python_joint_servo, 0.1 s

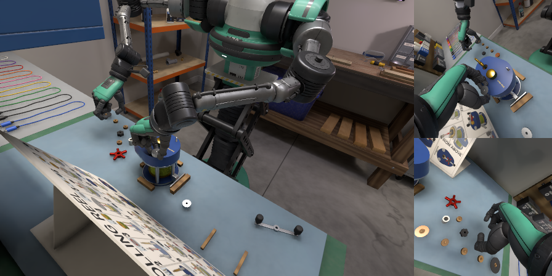R joints 89 65 -109 115 39 -52 73, 492 -235 93, 1 0 -100, 100 -1 1, 19, tips 17 24 106, 17 71 107, 7 43 74, -10 40 66, -21 39 59. L joints 79 21 -77 54 111 -77 -77, 562 53 149, -1 -1 -100, 22 98 -1, 19, tips 15 -29 124, 24 -64 126, 6 -63 125, -10 -40 66, -21 -39 60. Torso joints 293. Base. Camera 857 358 525, -70 -38 -60, -56 82 12
right.servo_j([1.548, 1.132, -1.902, 2.009, 0.672, -0.906, 1.273])
right.gripper.move(0.019)
right.move_thumb(0.017, 0.024, 0.106)
right.move_index(0.017, 0.071, 0.107)
right.move_middle(0.007, 0.043, 0.074)
right.move_ring(-0.010, 0.040, 0.066)
right.move_little(-0.021, 0.039, 0.059)
left.servo_j([1.377, 0.369, -1.338, 0.935, 1.932, -1.348, -1.335])
left.gripper.move(0.019)
left.move_thumb(0.015, -0.029, 0.124)
left.move_index(0.024, -0.064, 0.126)
left.move_middle(0.006, -0.063, 0.125)
left.move_ring(-0.010, -0.040, 0.066)
left.move_little(-0.021, -0.039, 0.060)
torso.move(0.293)
base.move(0.000, 0.000, 0.000)

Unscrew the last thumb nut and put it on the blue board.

right.servo_j([1.549, 1.133, -1.902, 2.010, 0.673, -0.907, 1.273])
right.gripper.move(0.018)
right.move_thumb(0.017, 0.024, 0.107)
right.move_index(0.017, 0.070, 0.108)
right.move_little(-0.021, 0.039, 0.060)
left.servo_j([1.367, 0.556, -1.400, 1.265, 1.821, -1.030, -0.834])
left.gripper.move(0.003)
left.move_thumb(0.016, -0.038, 0.121)
left.move_index(0.023, -0.060, 0.124)
left.move_middle(0.006, -0.060, 0.123)
left.move_ring(-0.010, -0.040, 0.063)
left.move_little(-0.021, -0.039, 0.058)
